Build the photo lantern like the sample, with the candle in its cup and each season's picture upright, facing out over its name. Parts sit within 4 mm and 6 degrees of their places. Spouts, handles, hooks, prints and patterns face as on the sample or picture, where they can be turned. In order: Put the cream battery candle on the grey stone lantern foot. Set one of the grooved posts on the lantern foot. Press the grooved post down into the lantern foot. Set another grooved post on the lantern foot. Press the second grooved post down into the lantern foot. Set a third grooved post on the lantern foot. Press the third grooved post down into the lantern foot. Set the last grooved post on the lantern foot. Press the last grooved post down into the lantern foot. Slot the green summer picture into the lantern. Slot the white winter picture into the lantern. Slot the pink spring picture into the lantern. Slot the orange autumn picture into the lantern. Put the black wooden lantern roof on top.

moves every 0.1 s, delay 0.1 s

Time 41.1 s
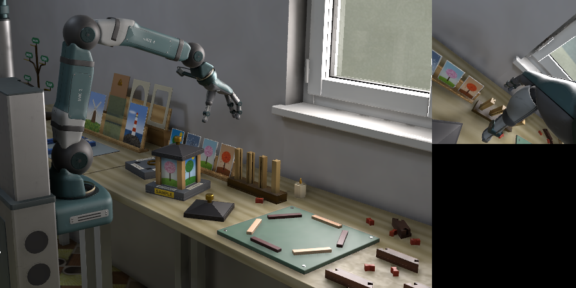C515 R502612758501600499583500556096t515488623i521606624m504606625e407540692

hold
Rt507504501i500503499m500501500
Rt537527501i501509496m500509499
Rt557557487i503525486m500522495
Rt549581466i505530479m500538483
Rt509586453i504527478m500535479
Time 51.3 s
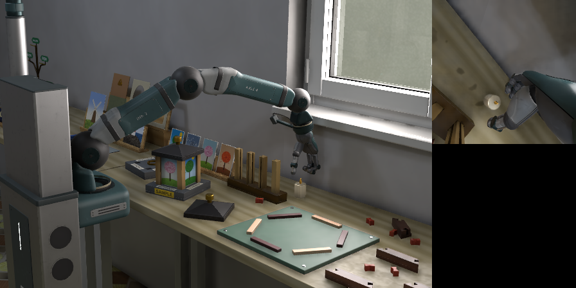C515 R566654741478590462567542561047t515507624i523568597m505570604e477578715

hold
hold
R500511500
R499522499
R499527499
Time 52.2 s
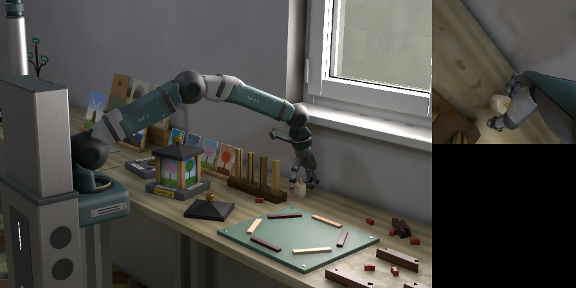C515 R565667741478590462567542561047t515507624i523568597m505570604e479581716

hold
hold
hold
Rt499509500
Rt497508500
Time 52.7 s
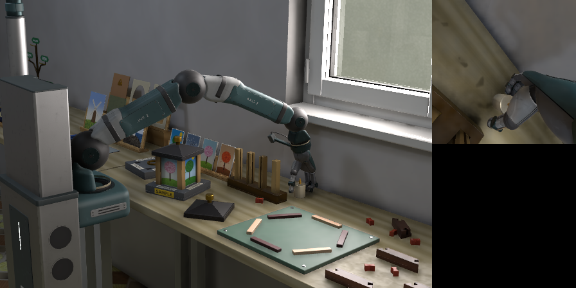C515 R565669740478590462567542561047t515507624i523568597m505570604e479580716

Rt496509500
Rt498507500
Rt499507500
Rt501507500
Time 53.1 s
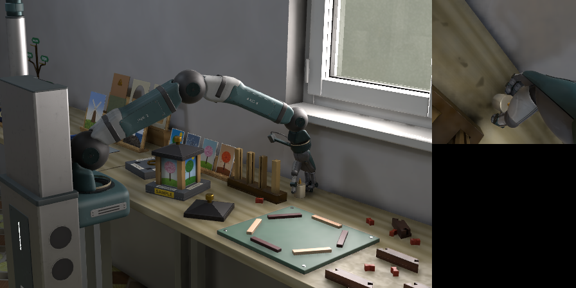C515 R565669740478590462567542561037t512517624i523568597m505570604e479580716

Rt501506500
Rt501506500
Rt501506500
Rt501507499
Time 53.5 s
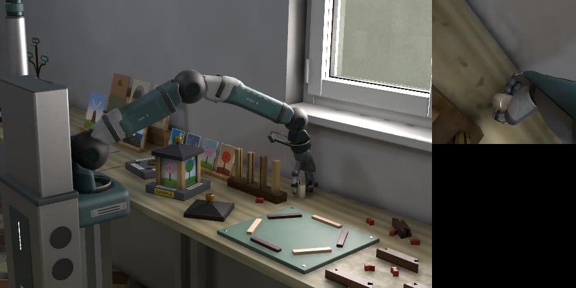C515 R565669740478590462567542561030t513524624i523568597m505570604e479580716

Rt501508499
Rt500508499
R500499500
R500492500500499500500t501507499m500498499
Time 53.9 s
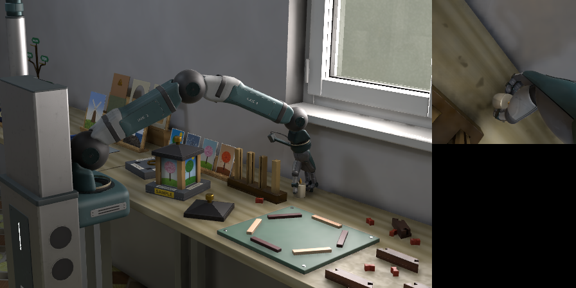C515 R565668740479590462567542561029t513526624i523568598m505571604e479580716

R498483502500498500500t501506499
R490475510500496500500
R481472519499494500500
R474473527499492500500
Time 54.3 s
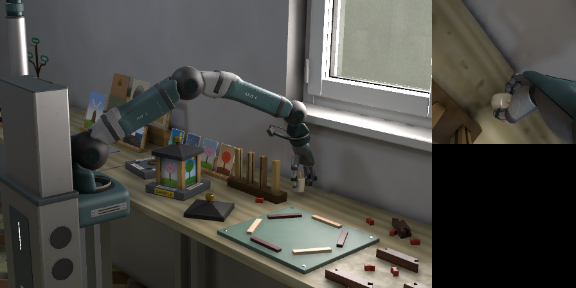C515 R563662742480590461565542563028t513527625i523569598m505571604e476577716

R470475531500491500500
R467476533500491500500
R467477534500492500500
R467477534500492501500
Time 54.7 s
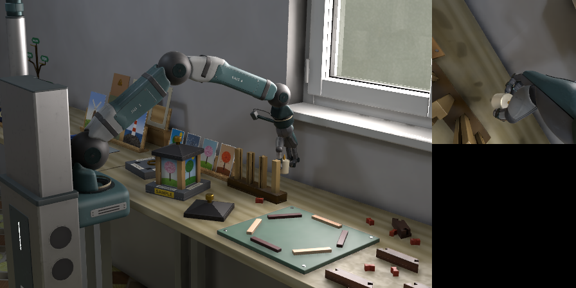C515 R551651754486590459557542571028t513527625i523569598m505571603e466566720

R467477534500491501500
R467477534500491500500
R467477534500491500500
R466478534500491501500
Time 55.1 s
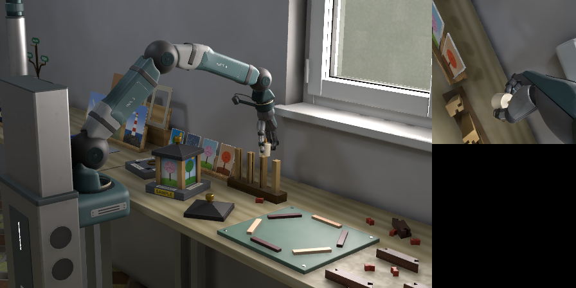C515 R536641769492590457547542578028t513527625i523569598m505571603e457559723

R465479534500491501500
R463481532500491500500
R460485529500491500500
R456490526500492501500
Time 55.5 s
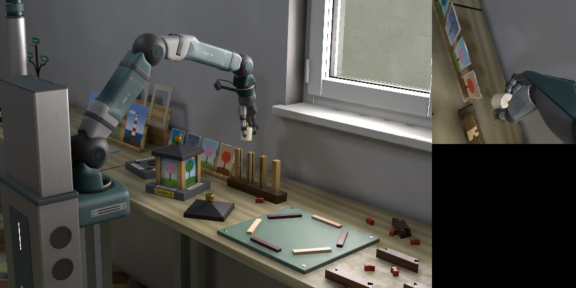C515 R521632783498590456535542584028t513527625i523569598m505571603e448555726

R453495524500492501500
R451502520500491500500
R450506516500491500500
R450510512500491500500
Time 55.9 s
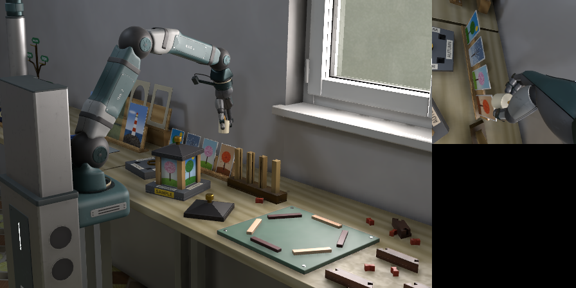C515 R502630792503590456523542588028t513527625i523569598m505571603e438550726

R449513510500491500500
R449513509500491501500
R449513509500492501500
R449514509500492501500
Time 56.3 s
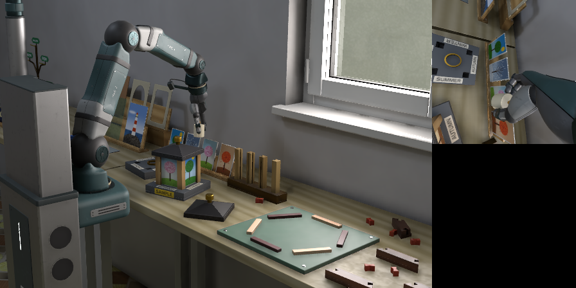C515 R481635796509590457511542590028t513527625i523569598m505571603e428546724

R449514509500491501500
R450514509500491501500
R451515509501491501500
R456523508501491500500
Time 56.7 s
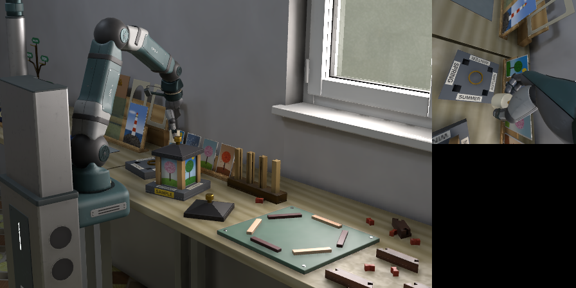C515 R459641800514590459498542591028t513527625i523569598m505571603e421544723

R463531507500492500500
R476530505500495500500
R488525502500497500500
R495517500
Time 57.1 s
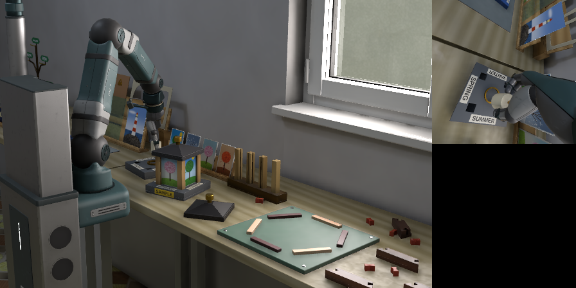C515 R445652803519590461488542590028t513527625i523569598m505571603e419545727

R497510501
hold
R500501500
hold
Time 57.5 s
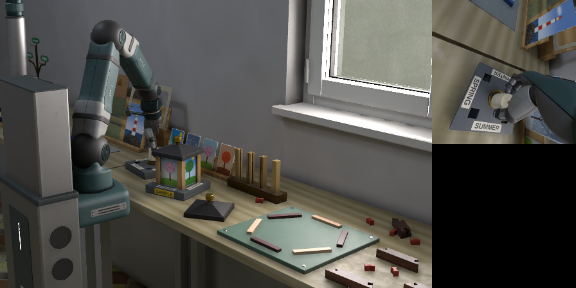C515 R443658803519590461487542590028t513527625i523569598m505571603e419546729

hold
R499501500504504500500
R498503501508507500500
R499505500507506500500
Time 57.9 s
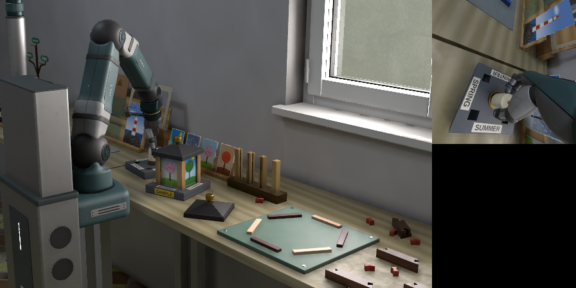C515 R443658803518592464490538592028t513527625i523569598m505571603e419546729

R500506500504503500500
R500507501
R500507500
hold
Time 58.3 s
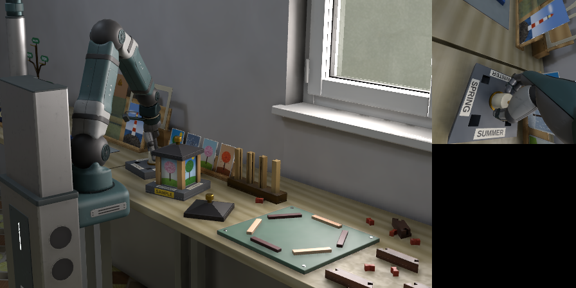C515 R443661803517593468494533594028t513527625i523569598m505571603e419546728

hold
hold
Rt503492501i500499500m500499500
Rt504491501i500499500m500499500
Rt504491501i500501500m500501500
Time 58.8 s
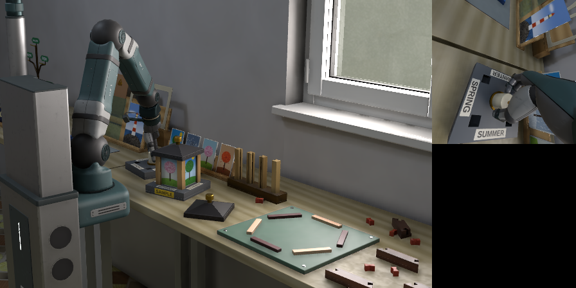C515 R443662803517593468494533594031t515523625i523568598m505570603e419546729

Rt501493500i500501500m500501500
Rt498495499
Rt498497499
Rt498500499
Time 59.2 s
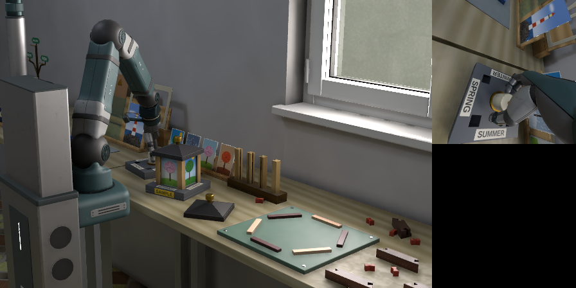C515 R443662803517593468494533594040t516515625i523569598m505571603e419546729

hold
Rt500501500
Rt500501500
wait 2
R499487502500501501500
R500473502500505502500
R506468497500516505500
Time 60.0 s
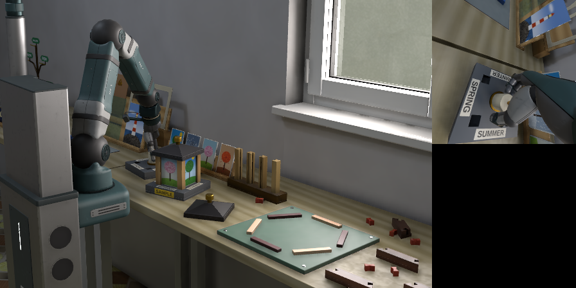C515 R443660804516593468495533594039t515516624i523569598m505571603e418546728

R514471491500529508500
R521480486500536509500
R526488482500537509500
R529492481500537509500
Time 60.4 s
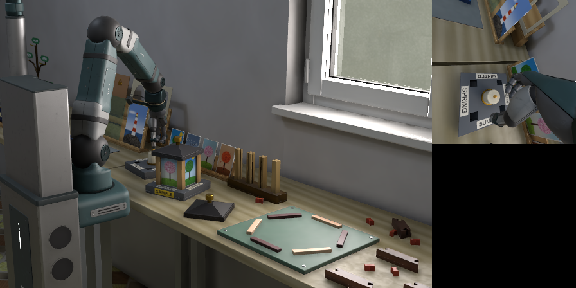C515 R447648800493594466527534590039t515516624i523569598m505571603e418543721

R530493481501538508500
R530493481501538508500
R530493480501538508500
R530493480501538507500
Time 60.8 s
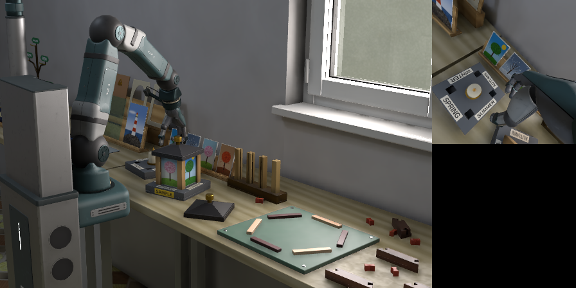C515 R458644793465591480567540563039t515516624i523569598m505571603e420542716

R530493480501538507500
R531493481501537507500
R531493481501538507500
R531493481501538506500
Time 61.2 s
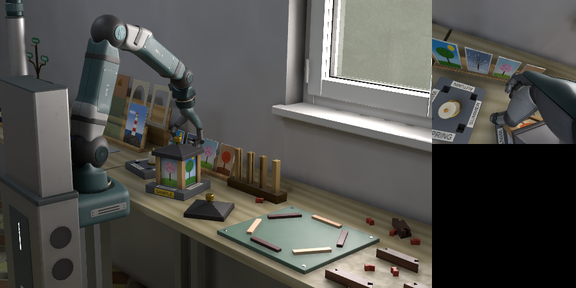C515 R470641786451587506586548518039t515516624i523569598m505571603e422541713

R530493480501538506500
R530494480501538505500
R531493481501538505500
R531493481501538505500
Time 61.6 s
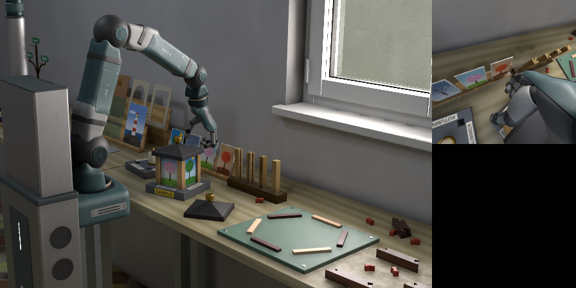C515 R483638779455582536577556470039t515516624i523569598m505571603e424541710

R531493480501539505500
R531493480501539505500
R530494480501539504500
R530494481501539504500
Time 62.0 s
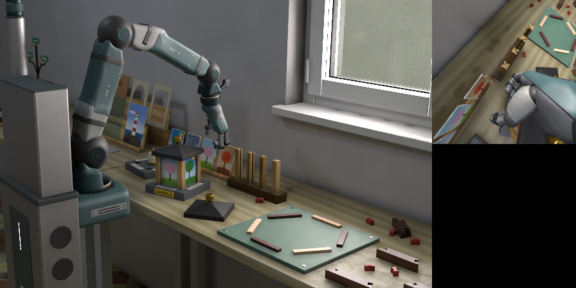C515 R497634772477579557544561434039t515516624i523569598m505571603e428542710

R530493481500538504500
R530493480500538504500
R530493480500539503500
R530494480500539503500
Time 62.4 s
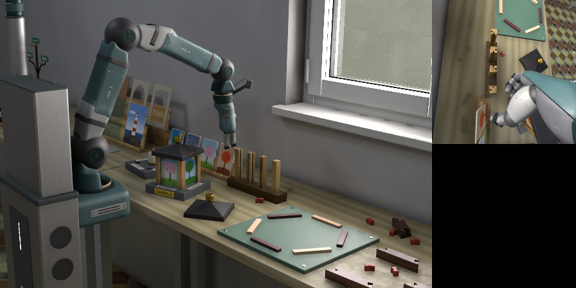C515 R511631764509578562497563422039t515516624i523569598m505571603e433543710

R529495481499538503500
R525501484499532503500
R518507487499525502500
R510509493500516501500
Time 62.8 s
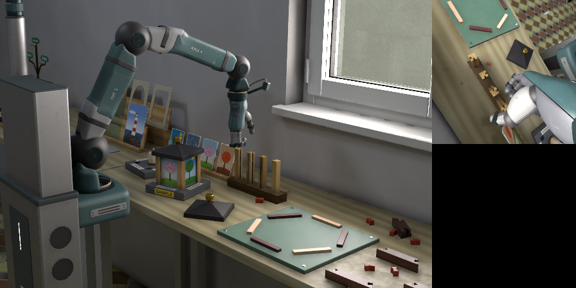C515 R524630755536579549454561436039t515516624i523569598m505571603e440546711

R504508498500507500500
R500505500500502500500
hold
R500500500
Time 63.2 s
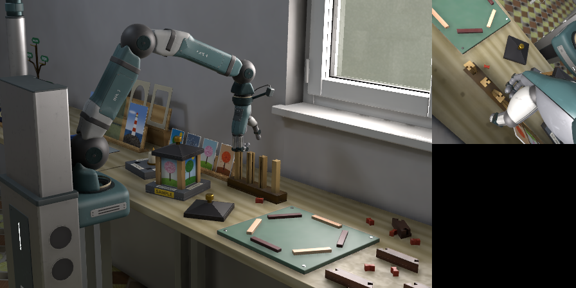C515 R527633753542580543444560443039t515516624i523569598m505571603e443548712

hold
R500501500
R500508499
R501517499
R501522500
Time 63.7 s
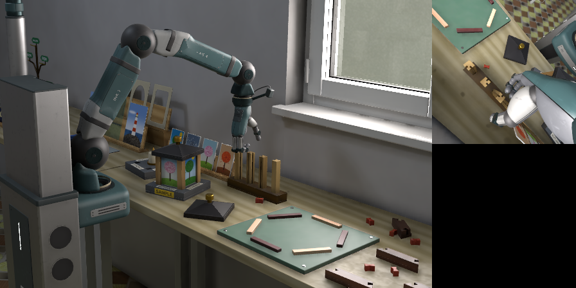C515 R527635753542580543444560443039t515516624i523569598m505571603e443548712

R501523501
R502519502
R503513503
R502506502
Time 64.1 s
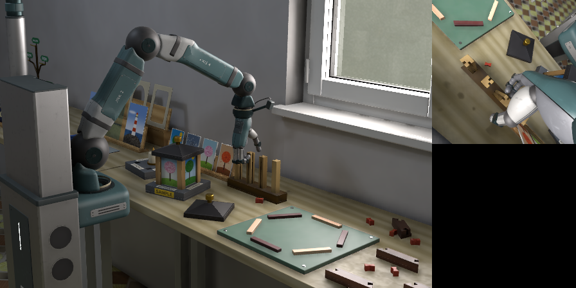C515 R528644754542580543444560443039t515516624i523569598m505571603e447550714

hold
hold
Rt499506500
Rt497504500
Rt498509499
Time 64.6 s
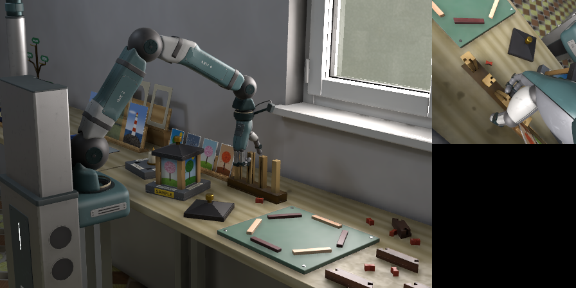C515 R529646754542580543444560443038t515517624i523569598m505571603e447550714

Rt499509499
Rt501509499
Rt501508499
Rt501508498
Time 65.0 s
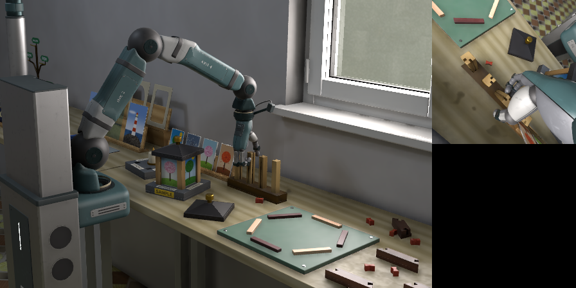C515 R529646754542580543444560443028t513527624i523569598m505571603e447550714

Rt502508498
Rt502508498
Rt501507498
Rt501506499
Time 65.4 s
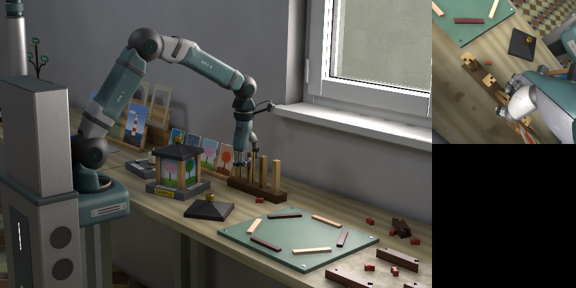C515 R529646754542580543444560443018t515537621i523569598m505571603e447550714

Rt501506499
Rt501505499
Rt501506498
Rt501507497
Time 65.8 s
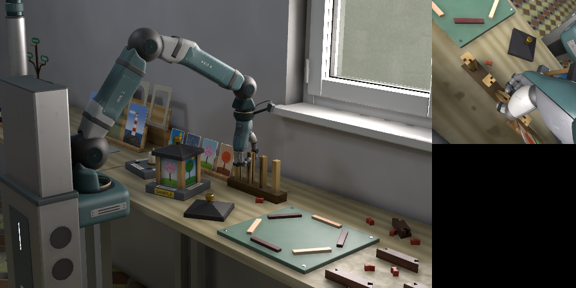C515 R529645754542580543444560443013t516542621i523569598m505572603e447550714

Rt501508497
Rt501508497
R500500500
R500493500t501508497
R500485500
R500475500
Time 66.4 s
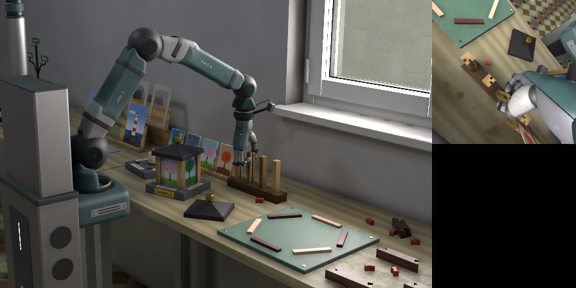C515 R529644754542580543444560443012t517544620i523570598m505573603e447550714

R500467500
R500458500
R498451501
R492449505500495500500
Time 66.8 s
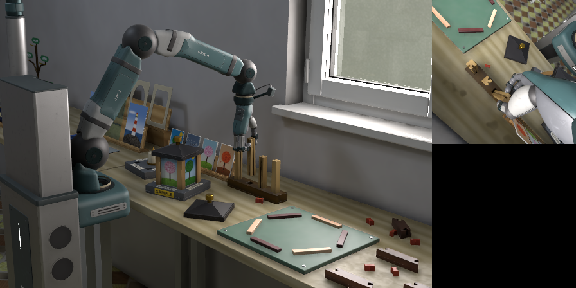C515 R528630754542580543444560443012t517545620i523571598m505573603e443548712

R484453510500490500500
R473463516500486500500
R463475521500483500500
R457488524500482500500
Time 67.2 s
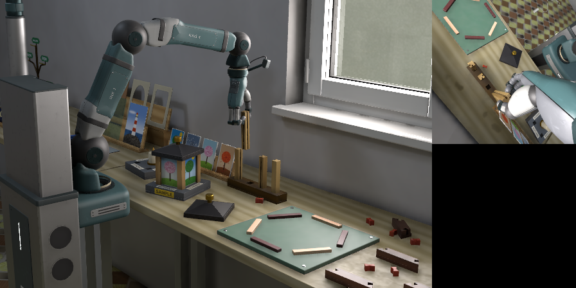C515 R521611758536580548452560436012t517545620i523571598m505573603e436544710

R455498526500482500500
R455504527500482500500
R455506526500483500500
R454506526500482500500
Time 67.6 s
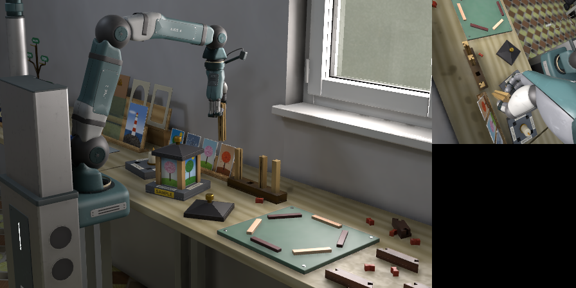C515 R499609771521580557473561425012t517545620i523571598m505573603e423540707

R454506526500482500500
R454506525500482500500
R454505525499482500500
R454505526499482500500
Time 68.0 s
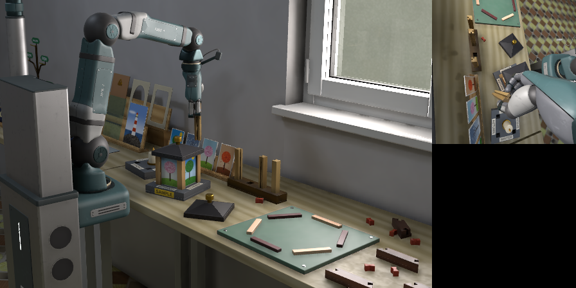C515 R480611781507579560491561421012t517545620i523571598m505573603e418539706

R455506527500482500500
R455506526500482500500
R454506526500482500500
R454506526500483500500
